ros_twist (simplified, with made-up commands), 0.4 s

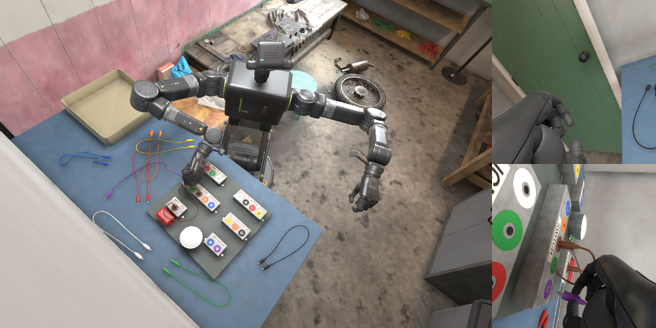R 514 -237 89, 38 -72 -59, 90 42 7, 1, tips 18 35 106, 19 56 108, 7 45 63, -10 43 56, -22 41 51. L 538 435 190, 36 -21 -91, -93 0 -37, 11, tips 17 -29 106, 18 -65 108, 6 -43 74, -10 -40 66, -22 -39 60. Base. Camera 1012 -33 1103, -53 4 -85, -14 98 13

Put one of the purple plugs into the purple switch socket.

right_twist: {linear: {x: 0.001, y: 0.002, z: -0.028}, angular: {x: 0.00, y: 0.00, z: 0.00}}
right_gripper: {position: 0.000}
right_thumb: {thumb_x: 0.000, thumb_y: 0.000, thumb_z: 0.000}
right_index: {index_x: 0.000, index_y: 0.000, index_z: 0.000}
right_middle: {middle_x: 0.000, middle_y: 0.000, middle_z: 0.000}
right_ring: {ring_x: 0.000, ring_y: 0.000, ring_z: 0.000}
right_little: {little_x: 0.000, little_y: 0.000, little_z: 0.000}
left_twist: {linear: {x: 0.000, y: 0.000, z: 0.000}, angular: {x: 0.00, y: 0.00, z: 0.00}}
left_gripper: {position: 0.011}
left_thumb: {thumb_x: 0.000, thumb_y: 0.000, thumb_z: 0.000}
left_index: {index_x: 0.000, index_y: 0.000, index_z: 0.000}
left_middle: {middle_x: 0.000, middle_y: 0.000, middle_z: 0.000}
left_ring: {ring_x: 0.000, ring_y: 0.000, ring_z: 0.000}
left_little: {little_x: 0.000, little_y: 0.000, little_z: 0.000}
cmd_vel: {linear: {x: 0.000, y: 0.000}, angular: {z: 0.000}}
